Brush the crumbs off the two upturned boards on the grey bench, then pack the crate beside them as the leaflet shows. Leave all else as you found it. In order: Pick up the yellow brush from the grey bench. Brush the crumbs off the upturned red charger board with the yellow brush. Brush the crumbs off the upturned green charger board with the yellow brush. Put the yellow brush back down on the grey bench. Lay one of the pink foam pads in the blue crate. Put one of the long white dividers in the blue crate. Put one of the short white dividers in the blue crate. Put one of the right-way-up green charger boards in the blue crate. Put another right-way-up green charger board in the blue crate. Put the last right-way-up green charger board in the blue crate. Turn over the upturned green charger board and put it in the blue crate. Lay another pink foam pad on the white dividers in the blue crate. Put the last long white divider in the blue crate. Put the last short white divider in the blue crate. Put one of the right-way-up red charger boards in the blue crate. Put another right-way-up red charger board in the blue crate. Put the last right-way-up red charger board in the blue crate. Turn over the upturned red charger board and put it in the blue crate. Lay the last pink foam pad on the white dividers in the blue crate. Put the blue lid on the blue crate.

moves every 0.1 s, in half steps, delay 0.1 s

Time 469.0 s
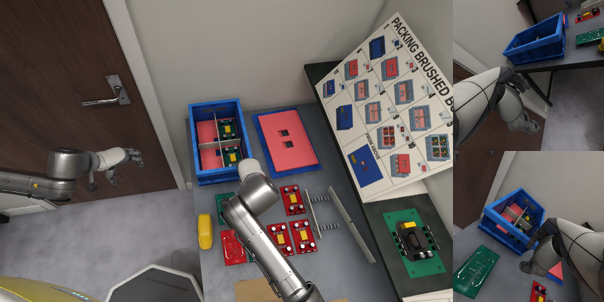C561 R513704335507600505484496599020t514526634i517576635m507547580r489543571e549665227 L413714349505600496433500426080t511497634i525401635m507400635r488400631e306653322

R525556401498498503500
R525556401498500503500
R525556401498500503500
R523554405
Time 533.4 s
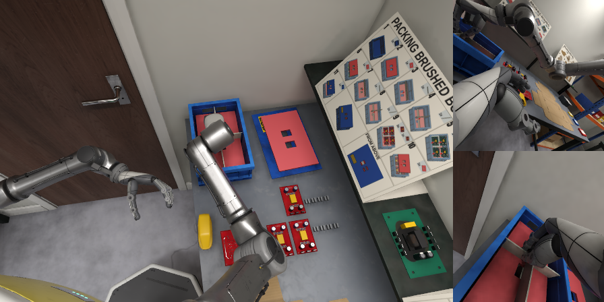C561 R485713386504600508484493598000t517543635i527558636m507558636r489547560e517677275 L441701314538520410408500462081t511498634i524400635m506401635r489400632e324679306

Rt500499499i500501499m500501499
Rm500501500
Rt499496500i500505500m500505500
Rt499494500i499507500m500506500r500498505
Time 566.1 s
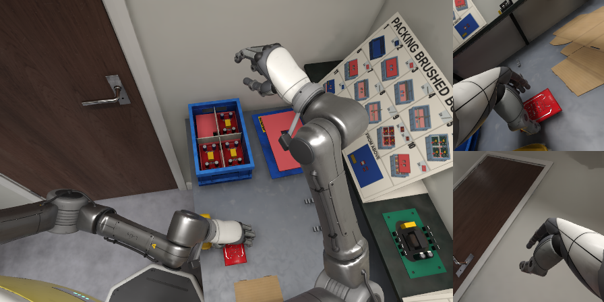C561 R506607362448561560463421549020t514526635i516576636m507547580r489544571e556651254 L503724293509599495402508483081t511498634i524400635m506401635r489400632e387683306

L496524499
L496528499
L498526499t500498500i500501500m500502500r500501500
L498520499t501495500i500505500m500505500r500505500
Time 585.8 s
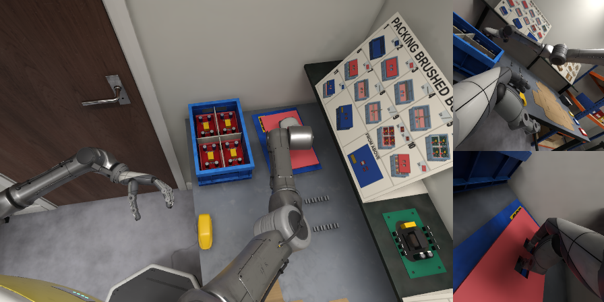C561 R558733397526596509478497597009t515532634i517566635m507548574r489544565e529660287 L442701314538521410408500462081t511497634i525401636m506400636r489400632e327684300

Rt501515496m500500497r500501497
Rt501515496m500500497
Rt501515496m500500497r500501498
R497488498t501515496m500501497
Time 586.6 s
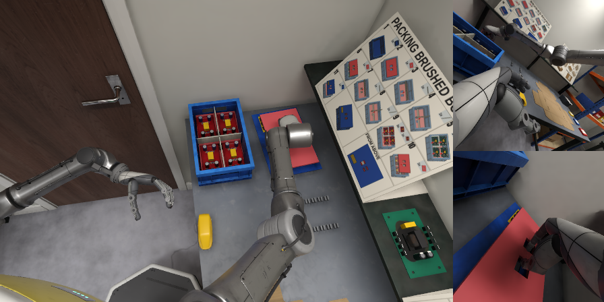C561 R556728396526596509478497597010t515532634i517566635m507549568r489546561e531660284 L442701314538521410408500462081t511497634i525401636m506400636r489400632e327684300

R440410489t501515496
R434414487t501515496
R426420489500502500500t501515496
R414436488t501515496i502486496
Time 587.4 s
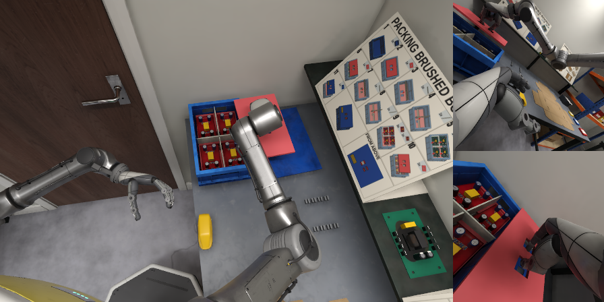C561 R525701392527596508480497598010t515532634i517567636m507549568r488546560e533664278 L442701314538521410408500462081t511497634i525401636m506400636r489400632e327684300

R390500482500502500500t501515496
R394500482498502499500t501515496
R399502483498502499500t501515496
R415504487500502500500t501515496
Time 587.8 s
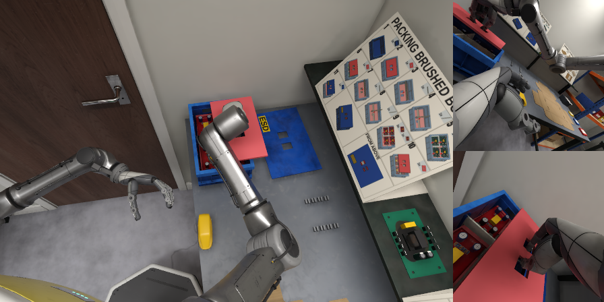C561 R500701388527596508482497598010t516532634i516567636m507549568r488546560e521672280 L442701314538521410408500462081t511497634i525401636m506400636r489400632e327684300

R440512489t501515496
R466514494t501515496i503485495
R486508496t501515496
R497502498t500515496
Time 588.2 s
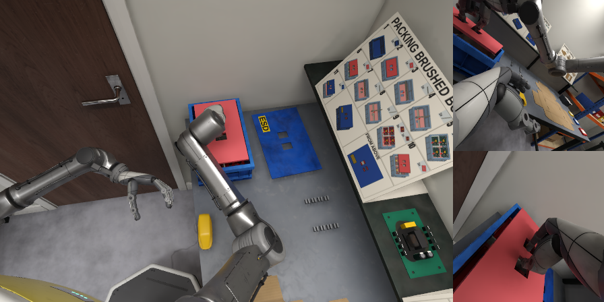C561 R489703387527596507483497598010t516532634i517567636m507549568r488546560e516674280 L442701314538521410408500462081t511497634i525401636m506400636r489400632e327684300

Rt501514496
Rt501515496
Rt501515496
Rt501515496
Rt501515496
Rt501515496
R501498498t501515496
Rt501515496
Rt501515496
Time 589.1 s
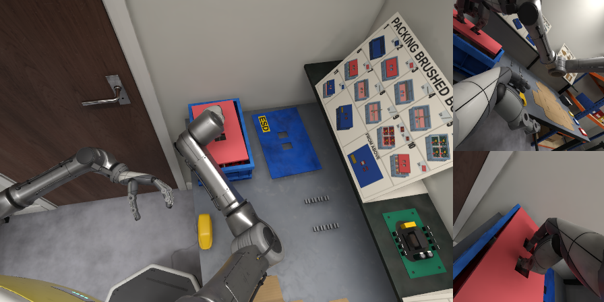C561 R489704387527596508483497598010t515532634i518567636m507549568r488546560e516674280 L442701314538521410408500462081t511497634i525401636m506400636r489400632e327684300

Rt501515496
Rt501515496
R501500498t501515496
R501502498502502501500t501515496
R502504497502506501500t501515496
R502506497503506499500t501515496
R501508498503506499500t501515496
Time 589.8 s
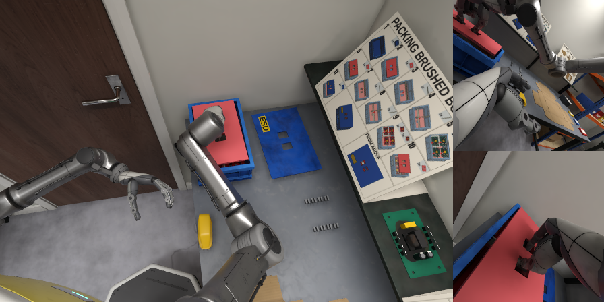C561 R489704387526596508485496599010t515532634i518567636m507549568r488546560e515675280 L442701314538521410408500462081t511497634i525401636m506400636r489400632e327684300

R501518498
R499526497t501511497i501489497
R499522497t500504499i500496499
R499510497t500499500i500501500
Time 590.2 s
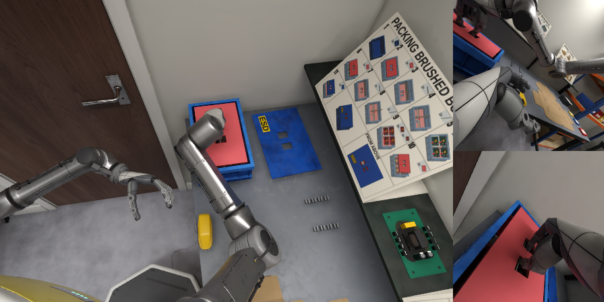C561 R489709387527596508487495599010t515532634i517567636m507549568r488546560e514677279 L442701314538521410408500462081t511497634i525401636m506400636r489400632e327684300

R499502497
Rt500499500
Rt500498500i500500499
Rt499496500i500502499
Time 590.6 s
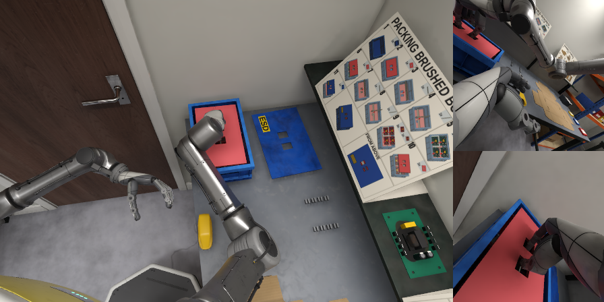C561 R489709387527596508487495599012t515531634i517569636m507549568r488546560e514677278 L441701314538521410408500462081t511497634i525401636m506400636r489400632e327684300

Rt499492500i500507499m500499503r500499503
R501498498t498491500i499508500m500499506r500499506
R501486498i499505500m500500506
R502472497t499494501i499501501m500500507r501499506
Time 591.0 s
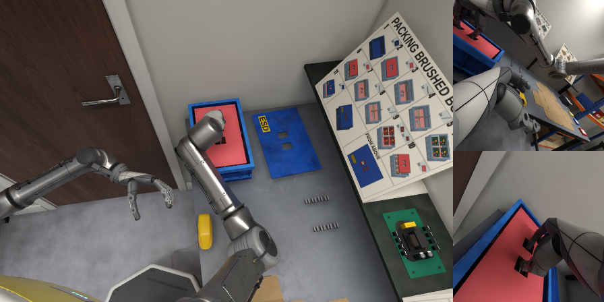C561 R489709387527596508487495599019t515527634i517575635m507548570r488545563e514677279 L442701314538521410408500462081t511497634i525401636m506400636r489400632e327684300

R499464497t500500501m500500506r501499505
R499468497t501504500i500499500m500499504r501499505
R499480497m500499503r500499503
Rm500500502
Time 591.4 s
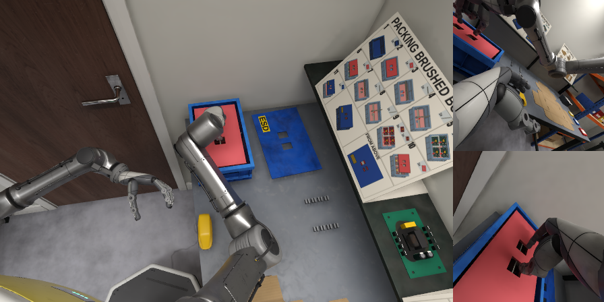C561 R490703387527596508487495599022t514524634i517576636m507547578r490544570e515675280 L442701314538521410408500462081t511497634i525401636m506400636r489400632e327684300

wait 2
Rt500500501i500501501
Rt499492502i499510502
Rt496479502i499521502
Rt495471500i500531499
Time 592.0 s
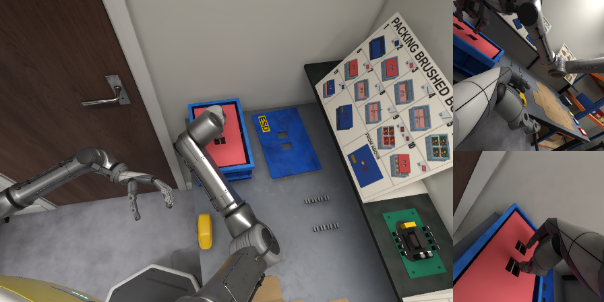C561 R490703387527596508487495599027t514522635i516582637m507547580r489543571e515675280 L442701314538521410408500462081t511497634i525401636m506400636r489400632e327684300

Rt496472497i501525497
Ri501515497
hold
hold
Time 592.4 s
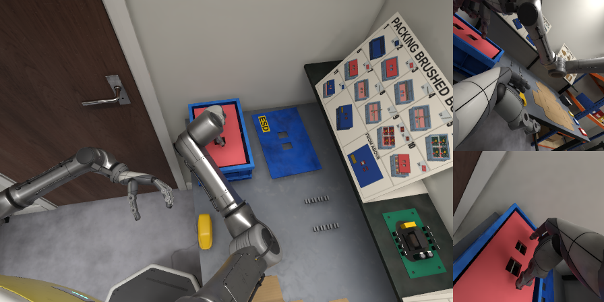C561 R490703387527596508487495599071t509491633i517610635m507547580r489543571e515675280 L442701314538521410408500462081t511497634i525401636m506400636r489400632e327684300

hold
hold
R516484501t501505501i500493501e516488506
R535472504499498502500t502509501i500490501
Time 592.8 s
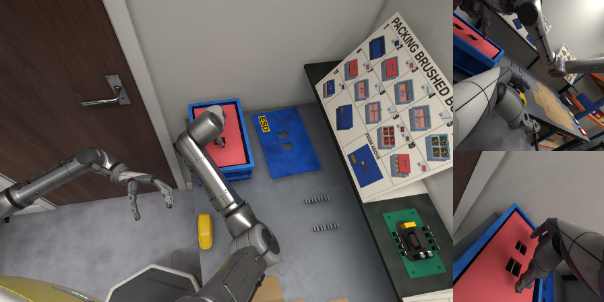C561 R490703387527596508487495599073t509490633i517612634m507547580r489543571e515675280 L442701314538521410408500462081t511497634i525401636m506400636r489400632e327684300

R568476510t502511501i500488501
R595490513499498504500t502511500i500490500
R610498516498496506500t502510499i500490497
R610502516498496506500t502510496i500489493
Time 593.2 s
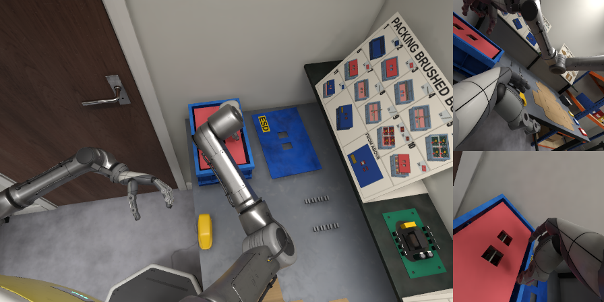C561 R505699389525597508486496599053t511503634i517597636m507547580r489543571e523671280 L442701314538521410408500461081t511497634i525401636m506400636r489400632e327684300

R608510515499496504500t502509492i499489490
R604522514499498504500t503510490i500490491
R595540513499498504500t502510492i500491495
R586558512498496503500t502510495i501490498
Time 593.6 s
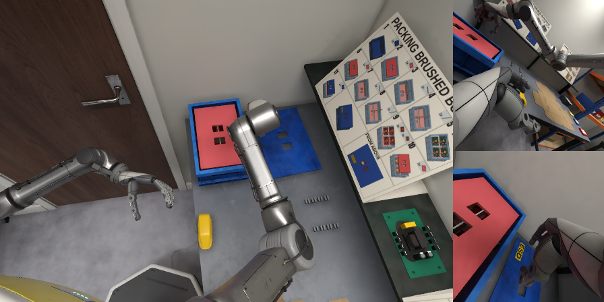C561 R527703393521598506483497599032t514516625i516582625m507547580r489543571e532665278 L442701314538521410408500461081t511497634i525401636m506400636r489400632e327684300

R580572510498496503500t501508498i500497499
R574578511499496504500i501497499
R570578511499498504500t500503500i500498500
R567576508499498504500t498492503i500499500
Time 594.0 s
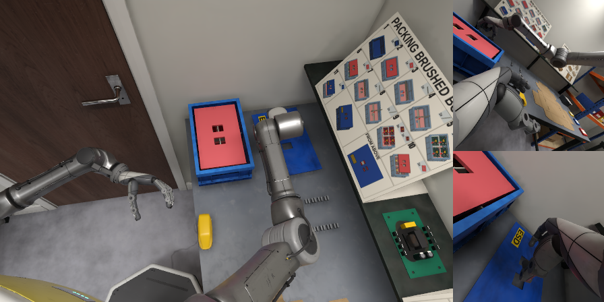C561 R546721396517599505481499598020t516526622i517575623m507547580r489543571e533660283 L442701314538521410408500461081t511497634i525401636m506400636r489400632e327684300

R553560507t500499499i501494499m500500499r500500499
R538542504500498500500t500503499i500499500m499500500r500500501
R519522501i500498500r500500499
R506506499t501508499i501496499m500500498r500500498
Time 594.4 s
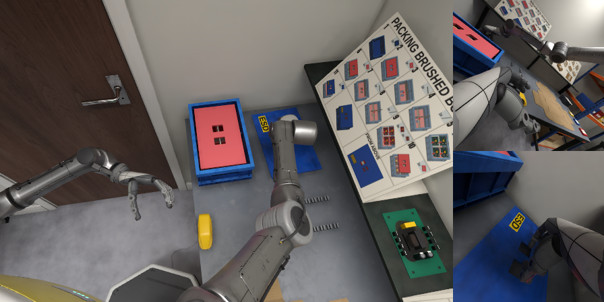C561 R556731397515599504479499598018t516526622i518573623m506547580r489543571e529656291 L442701314538521410408500462081t511497634i525401636m506400636r489400632e327684300

R499498497t500501500i500501500m500500501r500500499
Rr500500501
R498498496t500498501
hold
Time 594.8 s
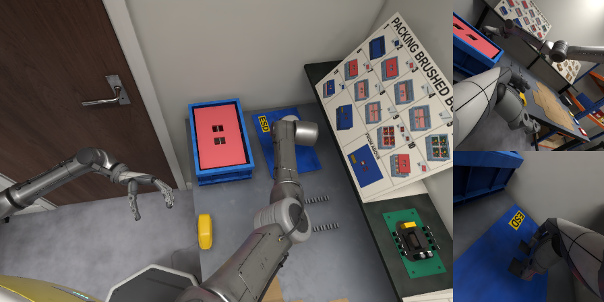C561 R556731397515599505479499598017t516527622i518573623m506547580r489543571e528656291 L442701314538521410408500462081t511497634i525401636m506400636r489400632e327684300

hold
hold
R495496497
R493496496
hold
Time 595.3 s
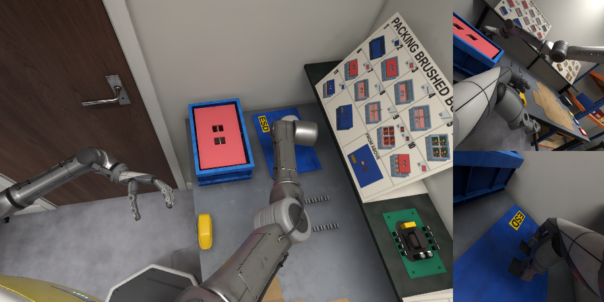C561 R556731397515599504479499598017t516527623i518574623m506547581r489543571e528656291 L442701314538521410408500462081t511497634i525401636m506400636r489400632e327684300

hold
hold
R499508497
R501520496
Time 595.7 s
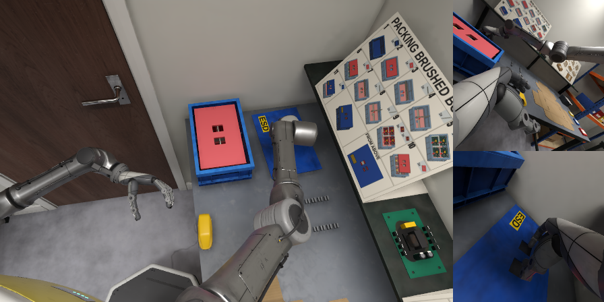C561 R556732397515599505479499598017t516527623i518574623m506547581r489543571e528657291 L442701314538521410408500462081t511497634i525401636m506400636r489400632e327684300

R499522494
R499518494
R499514494
R498510496
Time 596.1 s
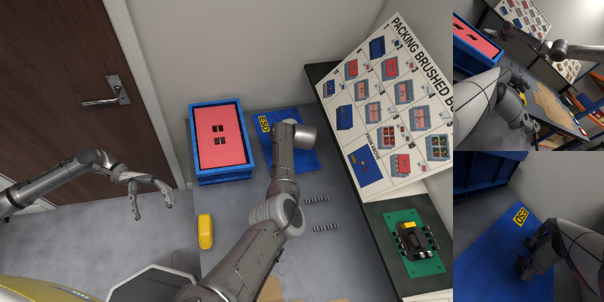C561 R556737397515599504479499598017t516527623i518574623m506547581r489543571e525656294 L442701314538521410408500462081t511497634i525401636m506400636r489400632e327684300

R497504498
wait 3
Rt501504500i500497501
R497502493t501506500i500496501
Ri500495500
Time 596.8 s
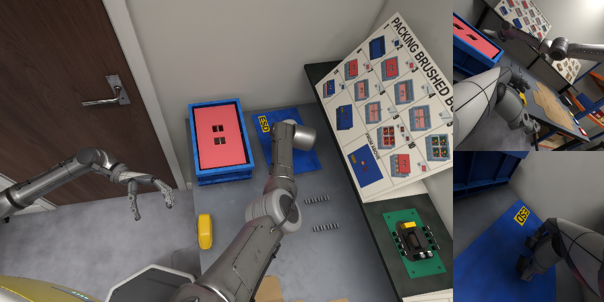C561 R556738397515599505479498598016t516528623i518573624m506547581r489543571e523655296 L442701314538521410408500462081t511497634i525401636m506400636r489400632e327684300

R497504493t500500499i501494499
Ri501494499
Ri501495500
Ri500495500
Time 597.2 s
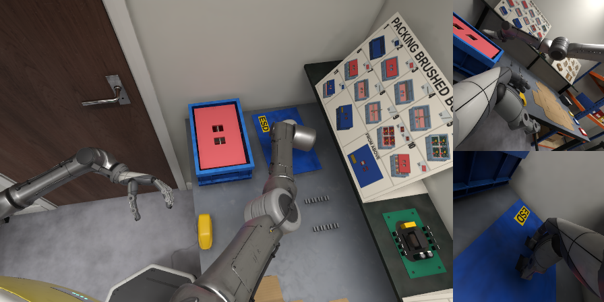C561 R556738397515599505479499598013t516529622i518568623m506547580r489543571e523655296 L442701314538521410408500462081t511497634i525401636m506400636r489400632e327684300

Ri500496500
Ri500495500
Rt500501500
R498504492i501495500
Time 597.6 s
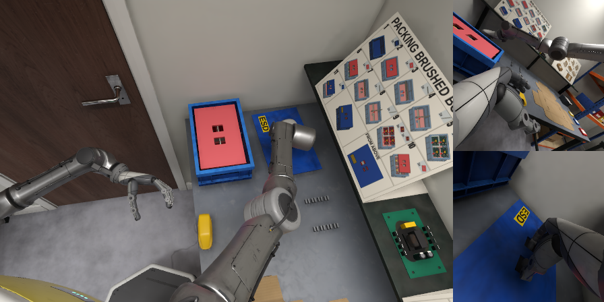C561 R556738397515599505479498598013t516527622i518565624m506547580r489543571e523655297 L442701314538521410408500461081t511497634i525401636m506400636r489400632e327684300

Ri501494500
Rt500501500
hold
R499506490t500503499i500497498
Rt501507498i501494496m500500498r500500498
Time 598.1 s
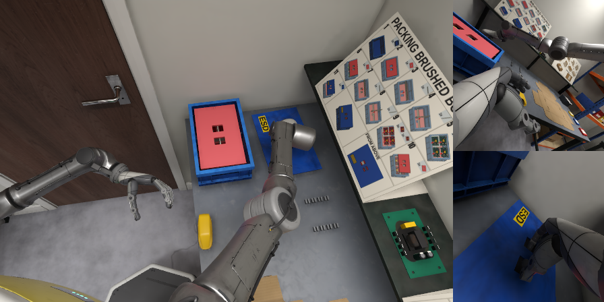C561 R556738398515599505479498598013t516526623i519564624m506547580r489543571e523655297 L442701314538521410408500461081t511497634i525401636m506400636r489400632e327684300

Rt501510497i502491495m500500496r500500497
R498494496500500500500t501510498i502491496r500500497
R497494493t500509498m500500497r500500497
R498490492t500509498m500500497r500500497
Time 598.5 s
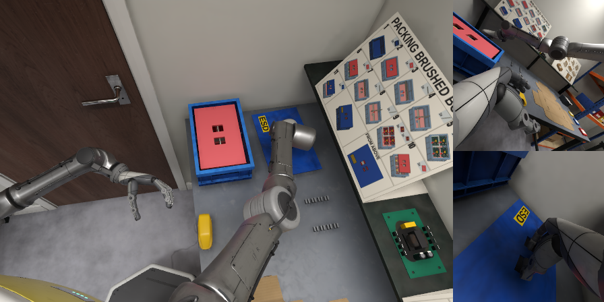C561 R556738398515599504479499598011t516528622i519563623m507547577r489544568e523655297 L442701314538521410408500462081t511497634i525401636m506400636r489400632e327684300

R499482490t500506499i500493498m500500497r500500497
R497472493t500505499i500494498m500500497r500500497
R496464495t500503499i500496498m500500497r500501497
R496466495t500504499i501495498m500500497
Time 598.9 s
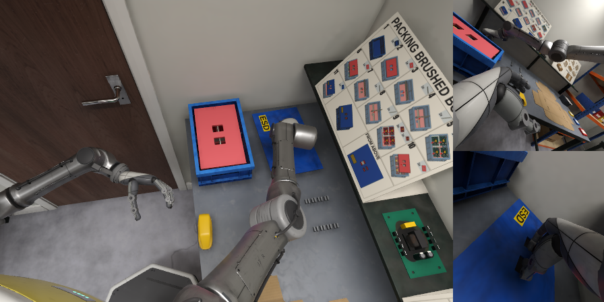C561 R556735397515599505479498598012t516528622i519563624m507547573r489544565e526656293 L442701314538521410408500462081t511497634i525401636m506400636r489400632e327684300

R498478496t500506499m500501497r500501498
R497488498t500507498i501494497r500501498
Rt500508498i501493497m500501498
Rt500508498i501492496r500501498
